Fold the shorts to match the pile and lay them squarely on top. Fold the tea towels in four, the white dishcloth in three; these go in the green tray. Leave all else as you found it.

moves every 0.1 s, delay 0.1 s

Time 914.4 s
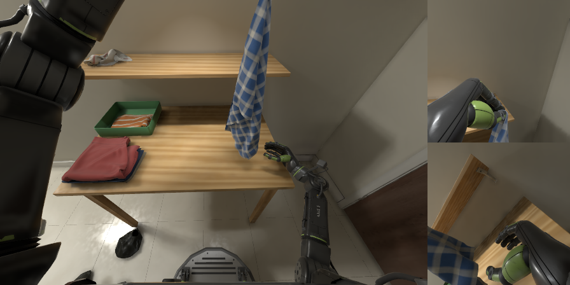C546 R563621361406500535535500594047t515516624i521578625m504578625r488578622l472580609e568628254 L527489369579557523500537407000t515459625i517449626m504454625r487453622l473451610e433520312 E500546

hold
hold
hold
hold
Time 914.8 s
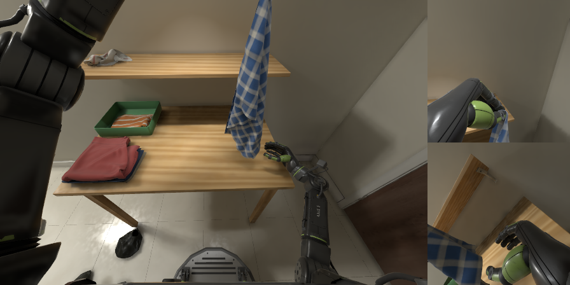C546 R563621361406500535535500594047t515516624i521578625m504578625r488578622l472580609e568628254 L527489369579557523500537407000t515459625i517449626m504454625r487453622l473451610e433520312 E500546

hold
hold
hold
hold
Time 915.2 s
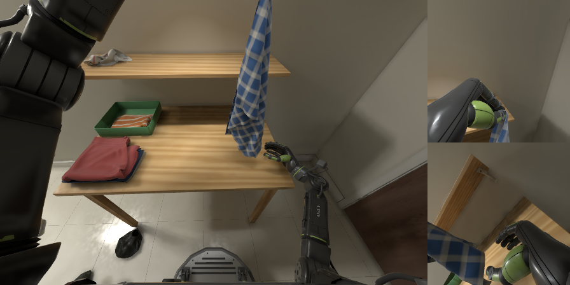C546 R563621361406500535535500594047t515516624i521578625m504578625r488578622l472580609e568628254 L527489369579557523500537407000t515459625i517449626m504454625r487453622l473451610e433520312 E500546

hold
hold
hold
hold
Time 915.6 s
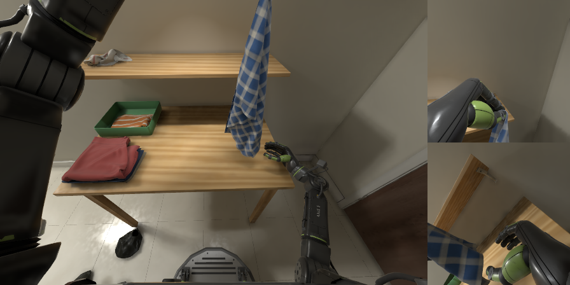C546 R563621361406500535535500594047t515516624i521578625m504578625r488578622l472580609e568628254 L527489369579557523500537407000t515459625i517449626m504454625r487453622l473451610e433520312 E500546

hold
hold
hold
hold
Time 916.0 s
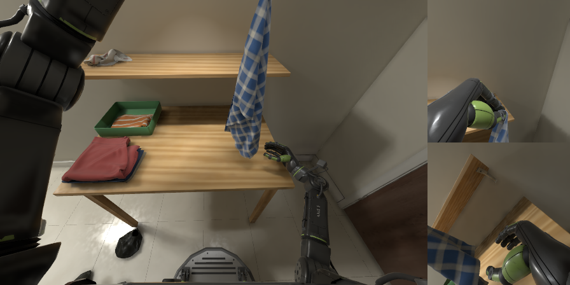C546 R563621361406500535535500594047t515516624i521578625m504578625r488578622l472580609e568628254 L527489369579557523500537407000t515459625i517449626m504454625r487453622l473451610e433520312 E500546

hold
hold
hold
hold
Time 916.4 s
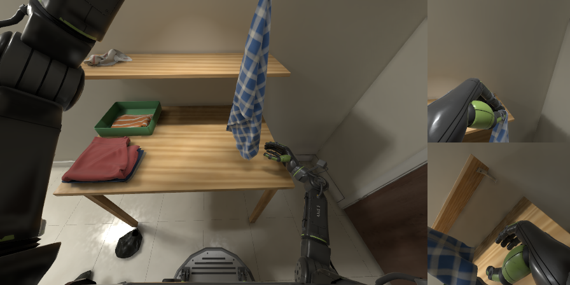C546 R563621361406500535535500594047t515516624i521578625m504578625r488578622l472580609e568628254 L527489369579557523500537407000t515459625i517449626m504454625r487453622l473451610e433520312 E500546

hold
hold
hold
hold
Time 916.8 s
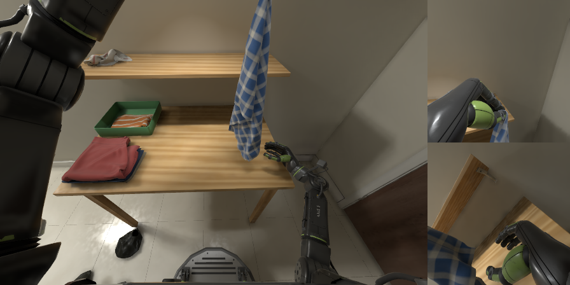C546 R563621361406500535535500594047t515516624i521578625m504578625r488578622l472580609e568628254 L527489369579557523500537407000t515459625i517449626m504454625r487453622l473451610e433520312 E500546

hold
hold
R498494494e506500493
R495488488e512501484
R493486486e514500481
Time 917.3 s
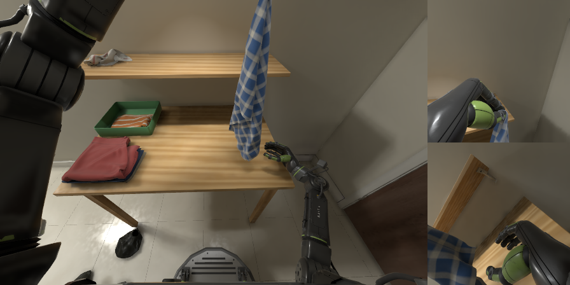C546 R562620360406500535535500594047t515516624i521578625m504578625r488578622l472580609e570628250 L527489369579557523500537407000t515459625i517449626m504454625r487453622l473451610e434520311 E500546

R491486487e512499483
R489488491e506499489
R487491495e500501494
R484493498e502500496
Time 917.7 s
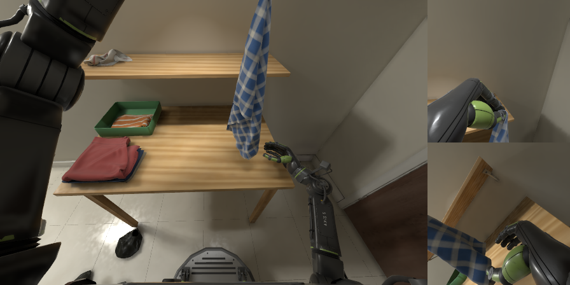C546 R559615356406500535535500594047t515516624i521578625m504578625r488578622l472580609e573628245 L527488369579557523500538407000t515459625i517449626m504454625r487453622l473451610e433520312 E500546

R482494500e506499496
R481495501e503499499
R481496502
R481496504
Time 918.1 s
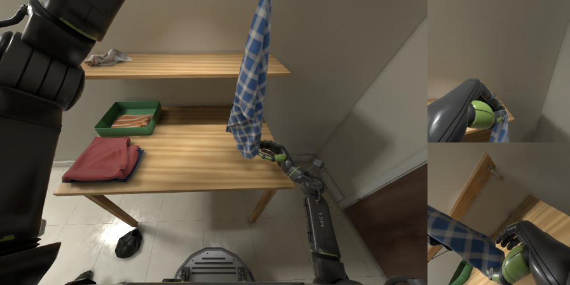C546 R550613356406500534534500594047t515516624i521578625m504578625r488578622l472580609e574628244 L527489369579557523500537407000t515459625i517449626m504454625r487453622l473451610e433520312 E500546

R483497505e498500505
R489499503e502500503
hold
hold
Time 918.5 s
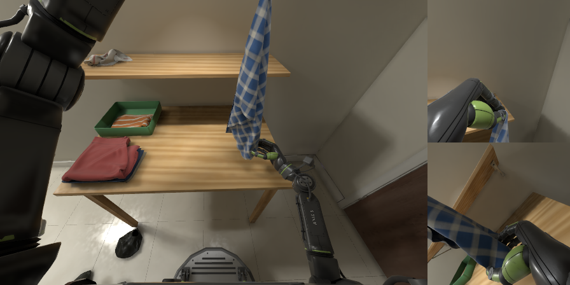C546 R545612358406500534534500594047t515516624i521578625m504578625r488578622l472580609e574628245 L527489369579557523500537407000t515459625i517449626m504454625r487453622l473451610e434520312 E500546

hold
hold
hold
hold
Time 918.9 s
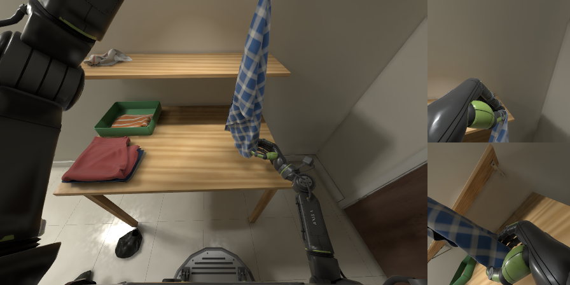C546 R545612358406500534534500594047t515516624i521578625m504578625r488578622l472580609e574628245 L527488369579557523500537407000t515459625i517449626m504454625r487453622l473451610e434519312 E500546

hold
hold
hold
hold
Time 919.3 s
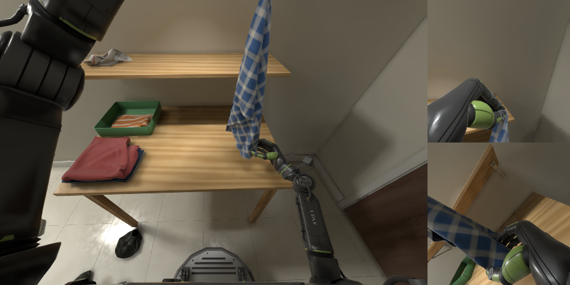C546 R545612358406500534534500594047t515516624i521578625m504578625r488578622l472580609e574628245 L527488369579557523500537407000t515459625i517449626m504454625r487453622l473451610e434519312 E500546

hold
Rt500506500i500495500m500495500r500495500l500494500
hold
Ri500495500r500495500l500495500
Rt500504500i500495500m500496500r500494500l501495500
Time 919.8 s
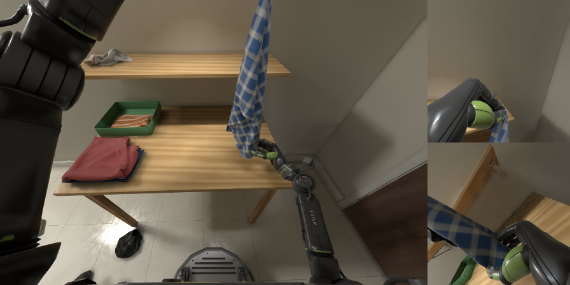C546 R545612358406500534534500594038t515521624i521573625m504574625r488574622l472575609e574628245 L527488369579557523500537407000t515459625i517449626m504454625r487453622l473451610e434519312 E500546

Rt500504500i500495500m500496500l501495500
Rt500504500i500495500m500496500r500494500l500495500
Rt500504500i500495500m500496500r500494500l500495500
Rt500505500i500495500m500496500r500494500l500495500
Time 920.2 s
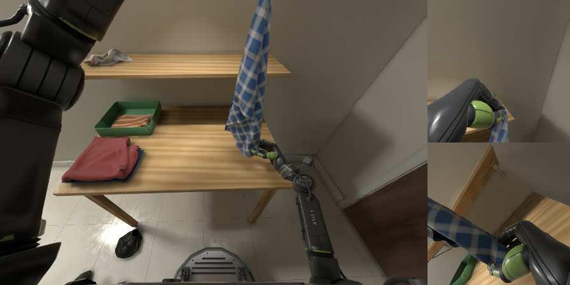C546 R545612358406500534534500594028t515525625i521567625m504569625r488568622l472569609e574628245 L527488369579557523500537407000t515459625i517449626m504454625r487453622l473451610e434519312 E500546

Ri500495500m500496500r500494500l500495500
Rt499505500i500494500m500496500r500494500l500495500
Rt499505500i500494500m500496500r500494500l500495500
Rt500505500i500494500m500496500r500494500l500495500
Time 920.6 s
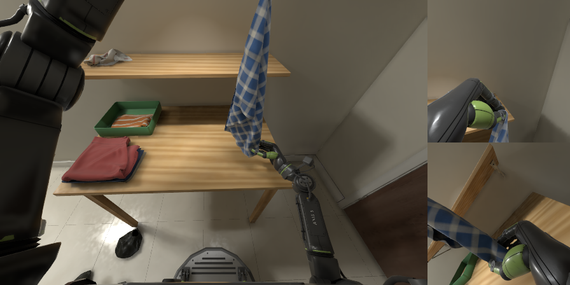C546 R545612358406500534534500594017t515530625i521561626m504564625r488560622l472563609e574628245 L527488369579557523500537407000t515459625i517449626m504454625r487453622l473451610e434519312 E500546

Rt500505500i500494500m500496500r500494500l500495500
Rt500505500i500494500m500496500r500494500l500495500
Rt500505500i500494500m500495501r500494500l500495500
Rt500505500i500494499m500495500r500494499l500495500
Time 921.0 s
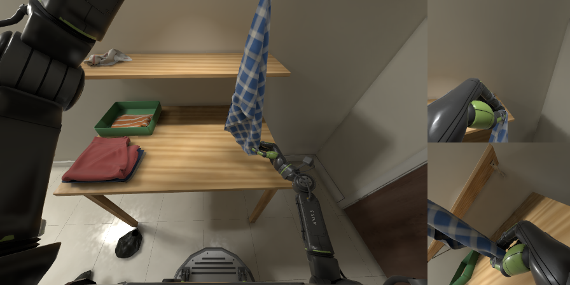C546 R545612358406500534534500594005t515536625i521554626m504559625r488553622l472556609e574628245 L527488369579557523500537407000t515459625i517449626m504454625r487453622l473451610e434519312 E500546

Rt500506500i500493498m500495500r500495499l500495500
Rt500507499m500494499l500495500
Rt500508499
Rt500504498i500497499m500494499
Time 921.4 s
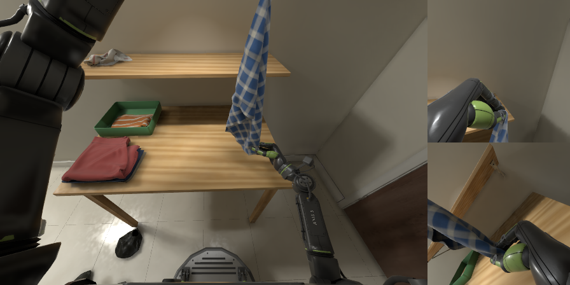C546 R545612358406500534534500594000t515538626i521552626m504554626r488547621l472550609e574628245 L527488369579557523500537407000t515459625i517449626m504454625r487453622l473451610e434519312 E500546

Rm500494499
Rm500493499
Rt500511497i499495498m500498499
Rt501520494i499491497m501498498
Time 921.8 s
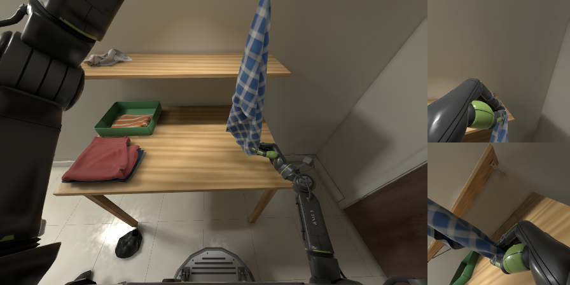C546 R545612358406500534534500594000t515536625i521552626m504550626r488547621l472549609e574628245 L527488369579557523500537407000t515459625i517449626m504454625r487453622l473451610e434519312 E500546

Rt503528489i499486494m501496496
Rt503528489m501494496
hold
Ri495486494
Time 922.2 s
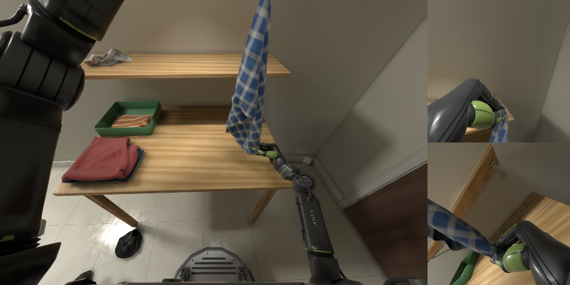C546 R545612358406500534534500594000t516539625i525551626m504554626r488547621l472549609e574628245 L527488369579557523500537407000t515459625i517449626m504454625r487453622l473451610e434519312 E500546

hold
hold
hold
hold
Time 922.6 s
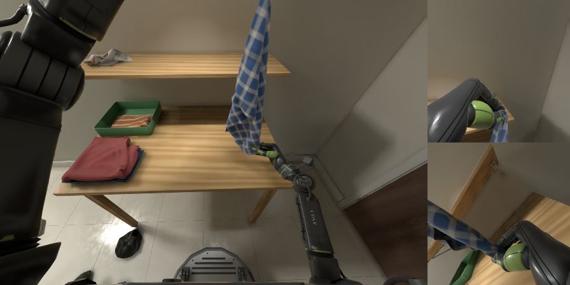C546 R545612358406500534534500594000t513540625i520553626m504554626r488547621l472549609e574628245 L527488369579557523500537407000t515459625i517449626m504454625r487453622l473451610e434519312 E500546

hold
hold
hold
hold
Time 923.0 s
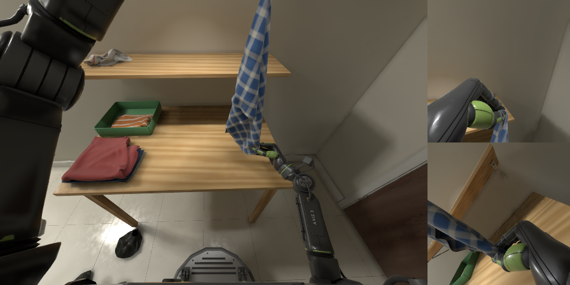C546 R545612358406500534534500594000t513541625i520553626m504554626r488547621l472549609e574628245 L527488369579557523500537407000t515459625i517449626m504454625r487453622l473451610e434519312 E500546

hold
hold
hold
hold
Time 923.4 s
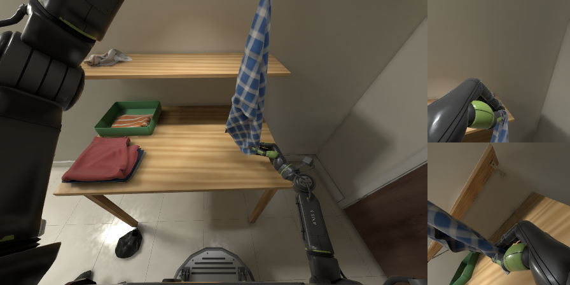C546 R545612358406500534534500594000t513541625i520553626m504554626r488547621l472549609e574628245 L527488369579557523500537407000t515459625i517449626m504454625r487453622l473451610e434519312 E500546

hold
hold
hold
hold
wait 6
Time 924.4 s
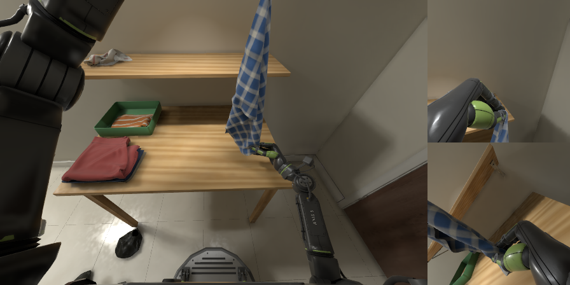C546 R545612358406500534534500594000t513541625i520553626m504554626r488547621l472549609e574628245 L527488369579557523500537407000t515459625i517449626m504454625r487453622l473451610e434519312 E500546

hold
hold
hold
R506496498500500497500 L490503497500499501500
R513493497499500494500 L480507496500499502500
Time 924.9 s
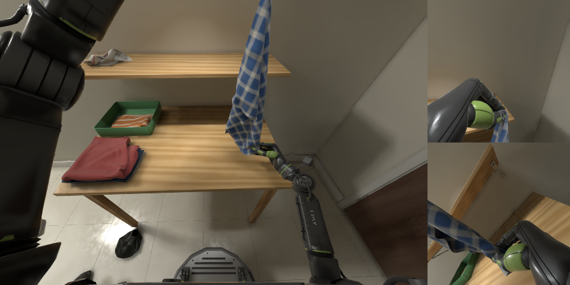C546 R546612358406502534534500594000t513541625i520553626m504554626r488547621l472549609e575628245 L525489369578558523500537407000t515459625i517449626m504454625r487453622l473451610e432520312 E500546

R516492496499500493500 L476508495500499503500
R516492496499499494500 L477508494499499503500
R516491496499499494500 L477509494499499503500
R516490496499500493500 L477510495499499503500
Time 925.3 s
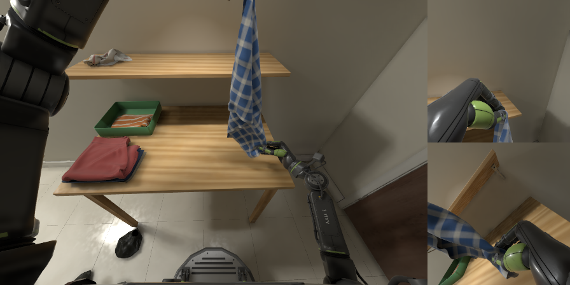C546 R554609356406512533534498594000t513541625i520553626m504554626r488547621l472549609e584625245 L515494367575561524500537407000t515459625i517449626m504454625r487453622l473451610e424523311 E500546

R516489497499500492500 L476510495500499504500
R515489497499499492500 L475511494500499504500
R515488496499499492500 L475513494499499503500e478506493
R515488496499500492500 L475514494499499504500
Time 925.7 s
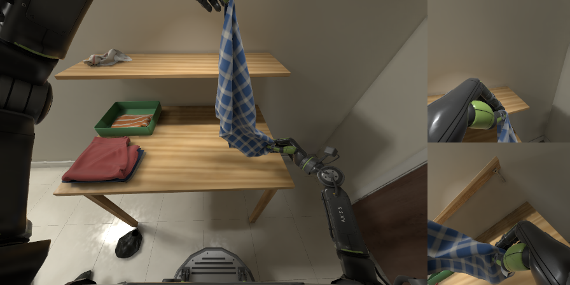C546 R561605355408524532533496594000t513541625i520553626m504554626r488547621l472549609e593621245 L504499365572565525501536407000t515459625i517449626m504454625r487453622l473451610e414526308 E500546

R513487496499500492500 L474514493499499504500
R511486496499500492500 L474515493499499504500
R509485496499500491500e514490505 L474516493499499504500
R507484496498499490500 L475517493499499504500
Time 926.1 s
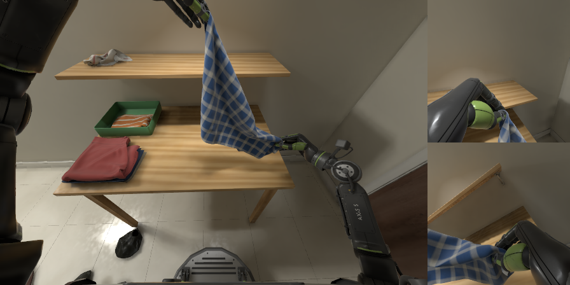C546 R566600354412536532532494595000t513541625i520553626m504554626r488547621l472549609e600616246 L493507363567570526500535406000t515459625i517449626m504454625r487453622l473451610e405530305 E500546

R505483497499499490500 L475518493499499505500
R502483497500499491500 L475520493499499505500
R501483496500499490500 L476520492499499505500
R500482496500499490500 L476521492499498505500
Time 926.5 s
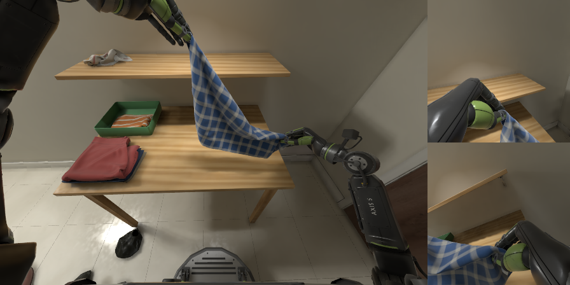C546 R569594353418549530529490595000t513541625i520553626m504554626r488547621l472549609e607611249 L482516360561575526500533406000t515459625i517449626m504454625r487453622l473451610e396535300 E500546

R500481496500499490500 L476522492499498505500
R501480497500499490500 L477523493498499505500e482507484
R501480497499498490500 L478522493498499504500
R500481496499498490500 L479522492499499504500
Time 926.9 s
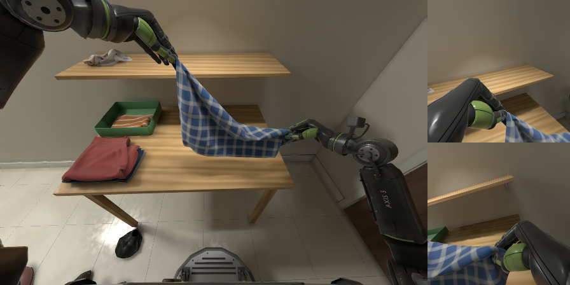C546 R569586352426562528526487596000t513541625i520553626m504554626r488547621l472549609e614603253 L472527357555579526500531405000t515459625i517449626m504454625r487453622l473451610e388539293 E500546

R500480496500499490500e510484512 L480523492499499505500
R500480497500499491500 L481523493498499505500
R499480497500499491500 L482523494498499504500
R499480497500499491500 L483523493499499504500
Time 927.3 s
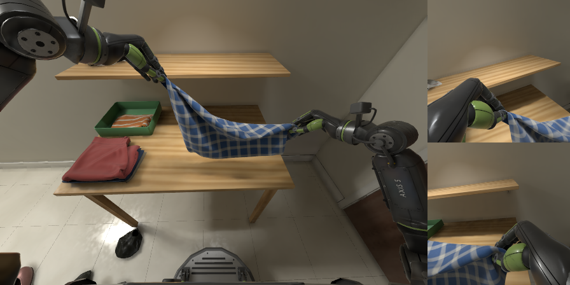C546 R570578351436572527522484596000t513541625i520553626m504553626r488547621l472549609e618596258 L463538355549583525500529404000t515459625i517449626m504454625r487453622l473451610e381544286 E500546

R500481497500499492500 L484522493499499504500
R500481497500499492500 L484522493499499504500
R499481497500499492500 L485521494499499504500
R499481498500499493500 L487521494499499504500
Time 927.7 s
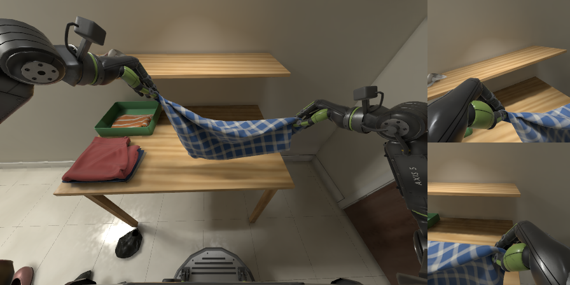C546 R570571350445579526519481596000t513541625i520553626m504554626r488547621l472549609e622587264 L456548352544586525499528404000t515459625i517449626m504454625r487453622l473451610e377548279 E500546

R499482498500499493500 L488520494499499503500
R499483498500498493500 L489520494499499503500
R499482497500498493500 L489520494499499503500
R499483497500499494500 L490519494499499503500
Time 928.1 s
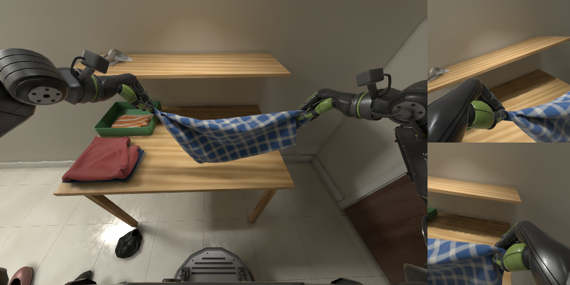C546 R570564349453585525515480597000t513541625i520553626m504553626r488547621l472549609e624580269 L451558350539589524500527404000t515459625i517449626m504454625r487453622l473451610e374550273 E500546

R499489498501500496500 L494511496
L498502498
hold
hold
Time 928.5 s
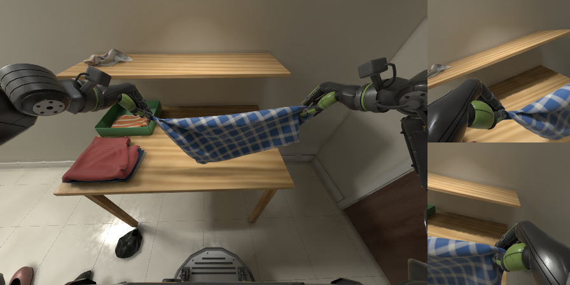C546 R570561349456586525514479597000t513541625i520553626m504553626r488547621l472549609e624578271 L449561349538589524500526403000t515459625i517449626m504454625r487453622l473451610e373551271 E500546

hold
hold
hold
hold
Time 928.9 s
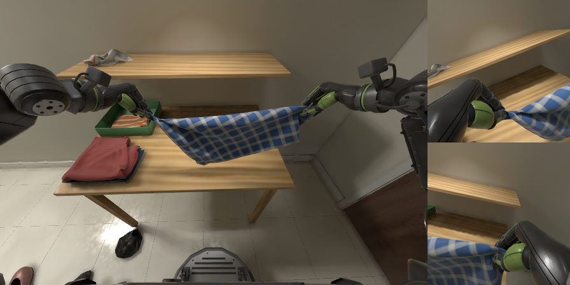C546 R570561349456586525514479597000t513541625i520553626m504553626r488547621l472549609e624578271 L450561349538589524500526403000t515459625i517449626m504454625r487453622l473451610e373551271 E500546

hold
hold
hold
hold
hold
